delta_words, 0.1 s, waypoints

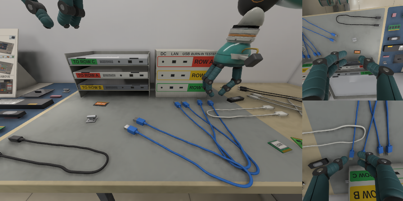R 224 138 320, -4 100 9, -100 -4 -2, 23, tips 0 -20 145, 12 19 147, -12 19 147. L -169 -45 229, 1 100 9, -99 0 15, 28, tips 0 23 145, 12 -22 147, -12 -22 147. Base. Head 0 29. Camera 199, 0 48 88, 100 0 0

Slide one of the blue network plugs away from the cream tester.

R down 21 away 1 open 1t500500500i500500500m500500500 L away 1 tipaway 0 close 1t500500500i500500500m500500500 B500500500 E501498
